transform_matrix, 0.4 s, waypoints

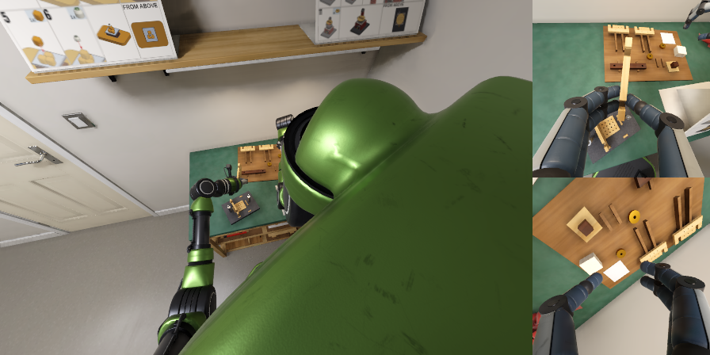R 393 -684 1008, 35 -18 -92, 92 26 30, 52, tips 0 -35 145, 12 34 146, -12 34 146. L 444 -337 1068, 32 -59 -74, -83 -55 8, 3, tips 0 12 145, 12 -8 146, -12 -8 146. Base. Head -54 57. Camera 75 -59 1786, 32 -43 -84, -81 -59 0
right matrix: -0.186 0.919 0.348 0.393 0.949 0.260 -0.179 -0.684 -0.255 0.297 -0.920 1.008; gripper: 0.052; thumb: 0.000 -0.035 0.145; index: 0.012 0.034 0.146; middle: -0.012 0.034 0.146
left matrix: 0.455 -0.832 0.316 0.444 -0.595 -0.548 -0.588 -0.337 0.663 0.080 -0.745 1.068; gripper: 0.003; thumb: 0.000 0.012 0.145; index: 0.012 -0.008 0.146; middle: -0.012 -0.008 0.146
base: 0.000 0.000 0.000
head: -0.936 1.003

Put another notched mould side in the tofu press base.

right matrix: -0.541 0.834 0.109 0.364 0.821 0.552 -0.146 -0.746 -0.182 0.011 -0.983 0.922; index: 0.012 0.034 0.147; middle: -0.012 0.034 0.147
left matrix: 0.781 -0.475 0.405 0.394 -0.439 -0.879 -0.185 -0.311 0.444 -0.033 -0.895 0.981; gripper: 0.000; thumb: 0.000 0.002 0.141; index: 0.012 0.002 0.141; middle: -0.012 0.001 0.142
